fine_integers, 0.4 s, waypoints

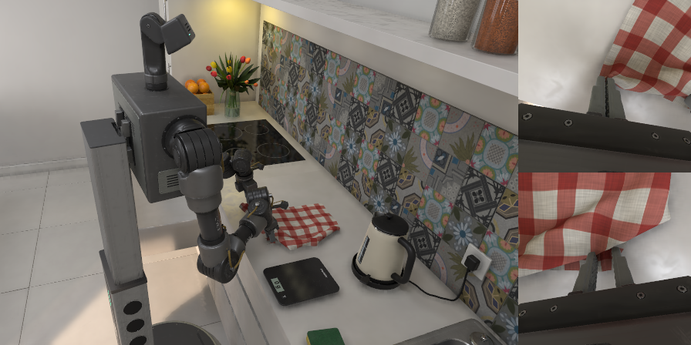R 418 -103 372, 31 0 -95, 0 -100 0, 22. L 428 91 414, 20 0 -98, 0 -100 0, 2. Base. Camera -237 -1069 1323, 45 74 -50, 87 -49 6
41847,-10336,37199,31017,-57,4947,2229,42833,9067,41443,31239,-47,3213,182,0,0,0

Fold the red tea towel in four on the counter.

38604,-10816,36990,31041,-42,4636,2230,42859,9061,41440,31242,-35,3211,0,-1,0,5
